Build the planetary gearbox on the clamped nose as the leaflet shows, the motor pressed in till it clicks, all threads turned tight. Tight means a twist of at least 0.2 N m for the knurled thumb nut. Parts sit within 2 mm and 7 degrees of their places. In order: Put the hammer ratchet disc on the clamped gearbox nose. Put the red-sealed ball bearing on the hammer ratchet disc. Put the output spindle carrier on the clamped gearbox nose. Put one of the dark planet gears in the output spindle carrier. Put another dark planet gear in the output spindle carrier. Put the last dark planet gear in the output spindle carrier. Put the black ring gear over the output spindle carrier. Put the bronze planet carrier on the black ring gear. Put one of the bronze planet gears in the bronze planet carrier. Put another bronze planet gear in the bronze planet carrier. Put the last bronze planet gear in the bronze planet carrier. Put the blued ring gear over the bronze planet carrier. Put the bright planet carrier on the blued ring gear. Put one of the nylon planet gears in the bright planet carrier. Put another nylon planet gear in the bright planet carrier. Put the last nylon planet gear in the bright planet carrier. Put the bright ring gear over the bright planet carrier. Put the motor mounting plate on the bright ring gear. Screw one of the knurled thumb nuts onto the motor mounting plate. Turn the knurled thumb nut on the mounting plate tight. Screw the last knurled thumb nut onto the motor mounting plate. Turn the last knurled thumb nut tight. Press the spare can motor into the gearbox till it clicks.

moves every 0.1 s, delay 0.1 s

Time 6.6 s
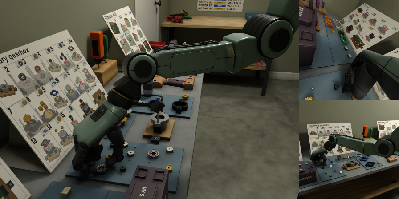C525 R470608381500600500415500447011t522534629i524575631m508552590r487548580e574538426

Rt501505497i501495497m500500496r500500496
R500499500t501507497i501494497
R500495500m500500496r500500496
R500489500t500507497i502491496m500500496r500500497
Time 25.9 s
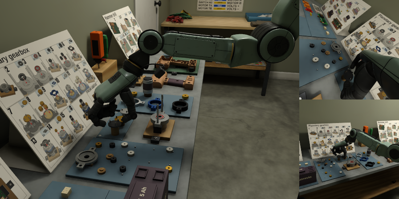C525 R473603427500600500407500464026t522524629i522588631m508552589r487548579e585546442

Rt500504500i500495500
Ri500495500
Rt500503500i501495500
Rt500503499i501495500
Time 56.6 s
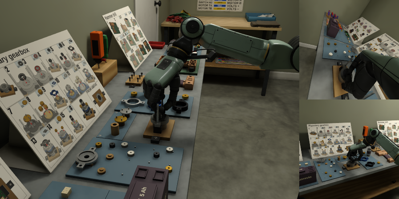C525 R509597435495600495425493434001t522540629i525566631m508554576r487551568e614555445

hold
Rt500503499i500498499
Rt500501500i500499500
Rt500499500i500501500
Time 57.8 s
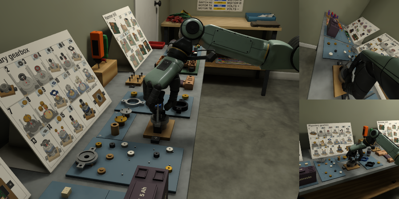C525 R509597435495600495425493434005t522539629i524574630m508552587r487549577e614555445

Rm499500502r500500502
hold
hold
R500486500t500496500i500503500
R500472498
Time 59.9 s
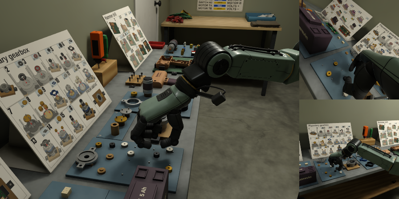C525 R503603396494600500401494487009t522536629i524577631m507552590r487548580e615555436

R500502500
R499507501
R499512501
R500512500500501500500
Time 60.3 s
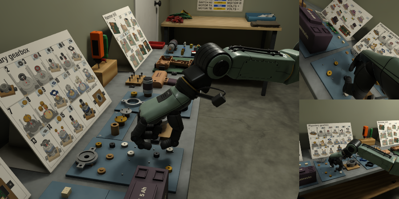C525 R503605396494600500401494487009t522536629i524577631m507552590r487548580e616555437

R500510500
R500505500
hold
hold
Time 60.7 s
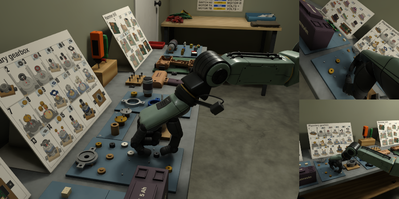C525 R503608396494600500401494488009t522536629i524577631m507552590r487548580e616555436

Rt500504500i500497500
Rt500505500i500495500
Ri500495500
Ri500495500
Ri501495500
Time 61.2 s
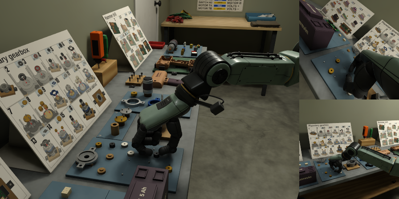C525 R503608396494600500401494488003t522540629i524572631m507552590r487548580e616555437

Rt500502500i501495500
Rt500503500i501495500
Rt500500499i500499499
Rt500502498i500497498m500500499r500500499
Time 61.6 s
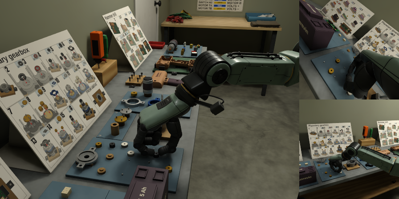C525 R503608396494600500401494488000t522541630i525568632m507552590r487548580e616555437

R500501500t501504497i501496497m501500496r500500496
R500495500
R500485500t501505498i501495498m500500496r500500496
R500484500t500505498m500500496r500500497
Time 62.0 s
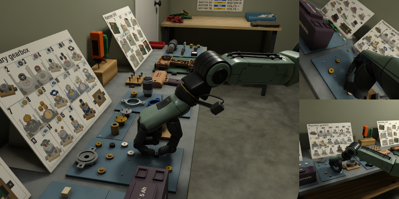C525 R503607396494600500401494488000t523541629i525568631m508552586r487549576e616555437

R500492500m500500496r500500497
Rm500500496r500501497
hold
Rt500505498m500500496r500501497
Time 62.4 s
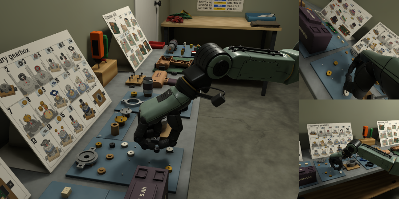C525 R503603396494600500401494488000t522541629i525567631m508552580r487549571e615555436

R500492503
R500478509500501500500m500501497r500501497
R500468518500503500500
R500466528500504500500
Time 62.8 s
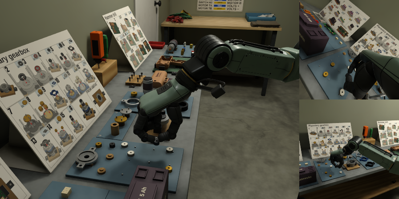C525 R503595400493600500401493490000t522542629i525567631m508553577r487551568e616555437

R500469536500505499500m500501499r500501499
R499472541501506499500
R499478543501506500500
R499485546501507500500
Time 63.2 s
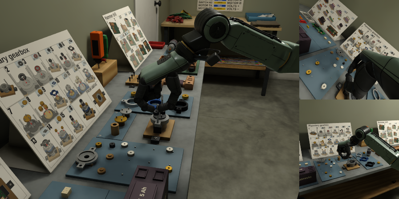C525 R503583418493600500400493498000t522542629i525567631m508554576r487551567e617555439

R499500544501507499500
R499518537501505500500
R500529525501504500500
R500528511
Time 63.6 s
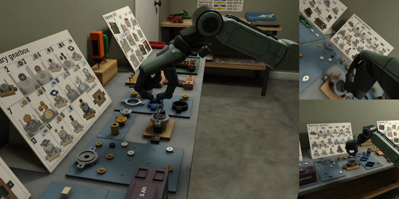C525 R503589433494600501400494506000t522542629i525567631m508554576r487551567e619555442

R500520503
R500509500
hold
hold
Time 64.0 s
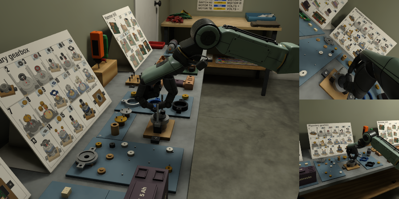C525 R503594434494600502400494507000t522542629i525567631m508554576r487551567e621555442

hold
R500484498
R499470494500501500500
R496470481500503500500
R493480467500504500500
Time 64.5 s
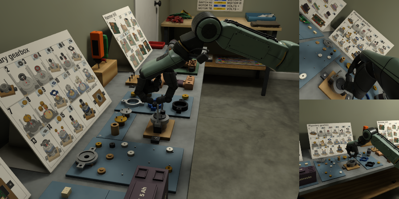C525 R502586432494600502401494508000t522542629i525567631m508554576r487551567e618555441

R491498460500505500500
R490515458500506500500
R491525460499505500500
R492530464499504500500
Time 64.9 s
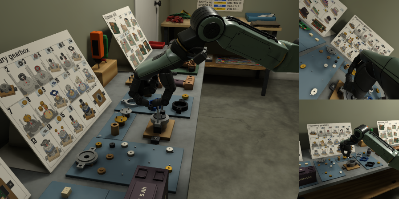C525 R498587415494600502402494516000t522542629i525567631m508554576r487551567e611554436

R494534468499504500500
R494535473499504500500
R497531483
R499523493
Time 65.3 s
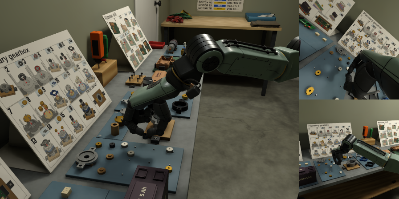C525 R496602402495600502403495522000t522542629i525567631m508554576r487551567e608553432

R500512499499500501500
hold
hold
R500501500
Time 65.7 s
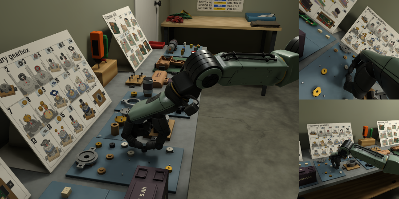C525 R495606401494600501403494522000t522542629i525567631m508554576r487551567e608553432

hold
R500502500
R500504500
Rt501504499i501495497
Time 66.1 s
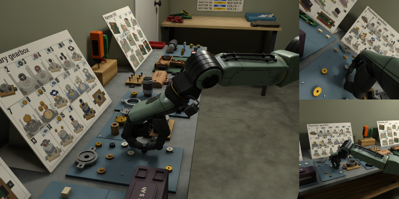C525 R495607401494600501403494522000t522542629i525567631m508554576r487551567e608553432

hold
hold
Rt500503499i500498499
Rt500500499i500500501
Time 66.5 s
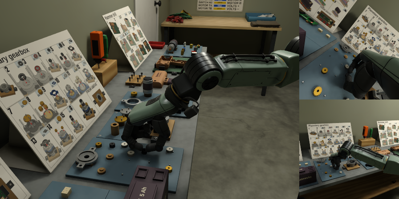C525 R495608401494600501403494522000t523541629i525567631m508554576r487551567e608553432

Ri500501500
Rt500499500i500502500
Rt500498500
Rt500497500i499505500m500499503r500499503
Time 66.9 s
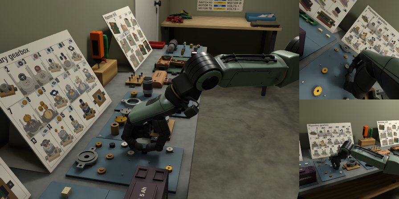C525 R495607401494600501403494522001t523541629i525568631m508554576r487551567e608553432

Rt500494500i499507500m500499507r500497507
Ri499507500m500500507r500497508
Rt500498500m500500507r500499507
Rm500500506r500500505
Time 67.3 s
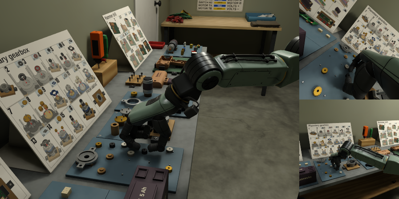C525 R495607401494600501403494522010t522535629i524576631m508553583r487548575e608553432

Rm500499505
Rr500500502
Rm500500502
hold
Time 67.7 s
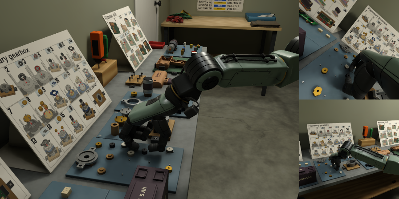C525 R495607401494600501403494522010t522536629i524577631m508553589r487548579e608553432

hold
R500491500
R500483500
R500487500
hold
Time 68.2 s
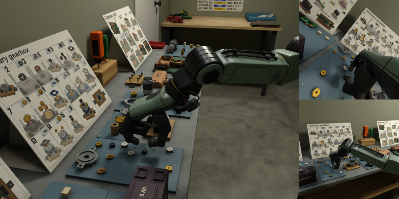C525 R495603401494600501403494522010t522536629i524577631m508553590r487549579e608553432

hold
hold
R500507500
R500513499
R500513499
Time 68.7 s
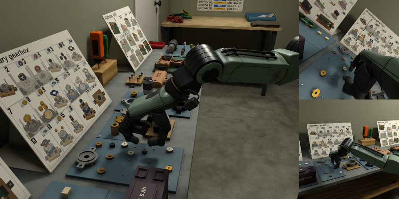C525 R495605401494600501403494522010t522536629i524577631m508553590r487549579e608553432

R500509500
R500506500
R500502500
hold
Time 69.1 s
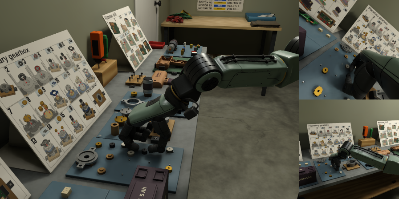C525 R495608400494600501403494522010t522536629i524577631m508553590r487549579e608553432

hold
Rt500502500i500498500
Rt500505500i500494500
hold
Ri501494500
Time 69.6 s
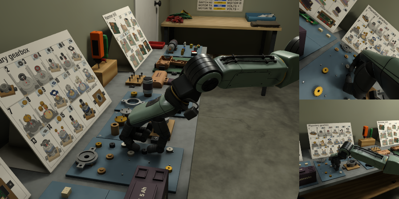C525 R495608400494600501403494522004t522540629i524572631m508553590r487549579e608553432

Ri501494500
Rt500501500i501494500
Rt500503500i501494500
Rt500500499i500498498
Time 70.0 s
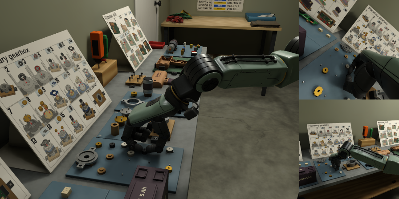C525 R495608400494600501403494522000t522540629i525566632m508553590r487549579e608553432

Rt500503498i500497497m500500498r500500498
Rt500505497i500496496m500499496r500500496
R500499500i501496498
R500490500i501495498m500500496r500500497
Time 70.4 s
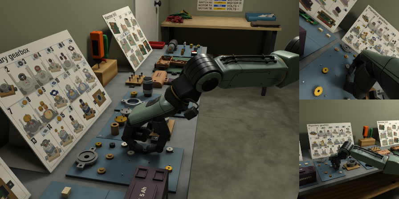C525 R495608400494600501403494522000t522540629i525566631m508552586r487549576e608553432

R500483500m500500496r500500497
R500487500m500500496r500500497
Rm500500496r500501497
Rm500500496r500501497
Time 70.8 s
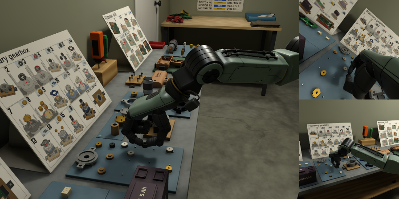C525 R495603401494600501403494522000t522540629i525566631m508552582r487549573e608553432

hold
R500497501m500501497r500501497
R501483507500499500500
R503468515500498500500
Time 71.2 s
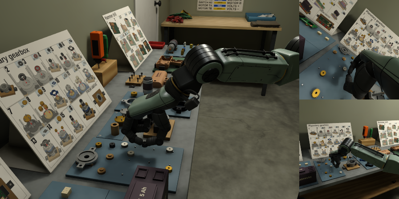C525 R495600402494600501403494522001t522540629i525566631m508553577r487550569e608553433

R506461526500497500500m500501499r500501499
R508463536500495500500
R509470543500494500500
R510478547500494500500
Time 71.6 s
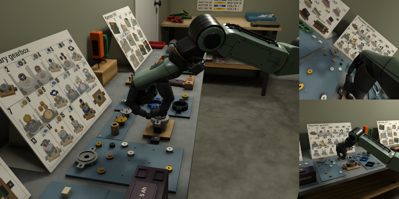C525 R499585416493600500401493515001t522540629i525566631m508554576r487551568e613554437

R510498547500494499500
R508516542500495500500
R506527527500497500500
R503529511
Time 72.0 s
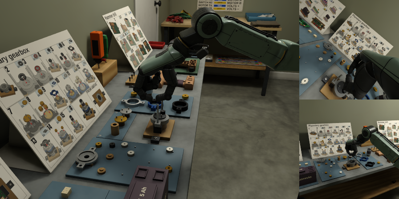C525 R503589433493600499400493507001t522540629i525566631m508554576r487551568e620555442

R501519502
R500506500501500500500
R500500500
hold
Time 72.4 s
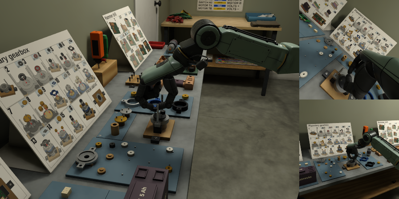C525 R503594434494600500400494507001t522540629i525566631m508554576r487551568e621555442

hold
R500501500
R500503500
R500504500
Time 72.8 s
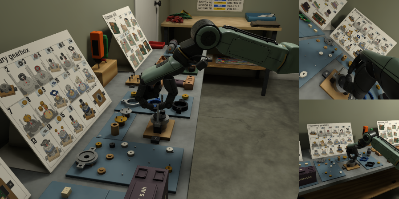C525 R503594434494600500400494507001t522540629i525566631m508554576r487551568e621555442

R500504500
hold
hold
R500500500
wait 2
R500502500
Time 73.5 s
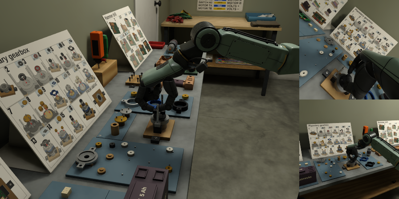C525 R503595434494600500400494507001t522540629i525566631m508554576r487551568e621555442

R500504500
hold
hold
hold
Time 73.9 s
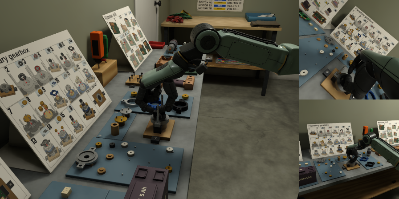C525 R503597434494600500400494507001t522540629i525566631m508554576r487551568e621556442

Rt500503499i500497499
Rt500501500i500499500
Rt500499500i500501500
hold
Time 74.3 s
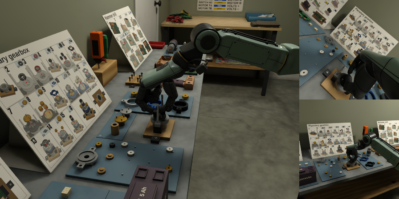C525 R503597434494600500400494507001t522540629i525566632m508554576r487551568e621556442

Rt500498500i500502500
Rt500496500i499507499m500499505r500498505
Rt500498500m500498509r500499506
Rt501500500m500498509r500499506
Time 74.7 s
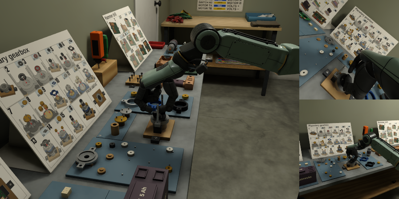C525 R503597434494600500400494507007t522537629i524573631m508553581r487550572e621556442

Rt500502500i500501500m500500507r500499506
Rt500502500m500500503r500499506
Rt500502500m500500503r500499504
hold
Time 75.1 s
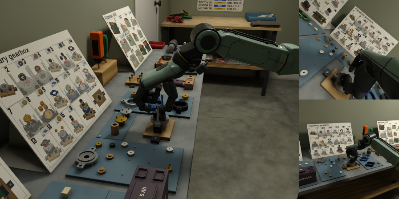C525 R503597434494600500400494507004t522539629i524574631m508552589r487548579e621556442

hold
R497484498500497500500t500497500i500503500
R494469494500494500500
R488470489500489500500
R482480484500485500500
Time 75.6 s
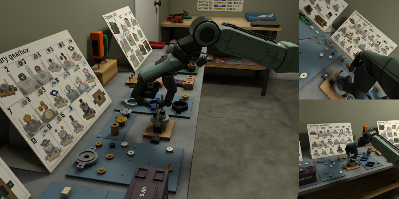C525 R501588432493600499400493500008t522537629i524576631m508552589r487548579e616555441

R480490483500483500500
R480498483500483500500
R480503482500483500500
R480506482499483500500
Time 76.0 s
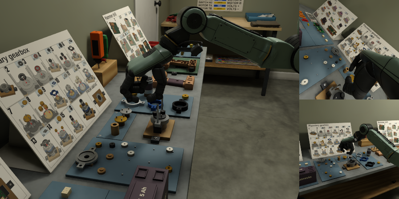C525 R492585424494600499403494475009t522537629i524577631m508552589r487548579e605553441

R480510482499483500500
R480512482500483500500
R480514482500483500500
R480517482499483500500
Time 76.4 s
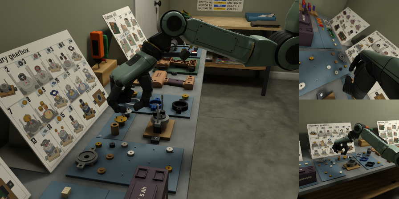C525 R483589416495600497413495451009t522537629i524577631m508552589r487548579e593549441

R481520482499483501500
R482522483499484501500
R486523487500487500500
R490521491500491500500
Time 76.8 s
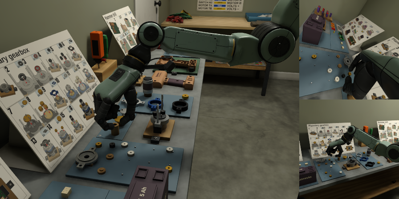C525 R475598409496600496428494431009t522537629i524577631m508552589r487548579e580543440

R495513495
hold
hold
R501499501500500501500
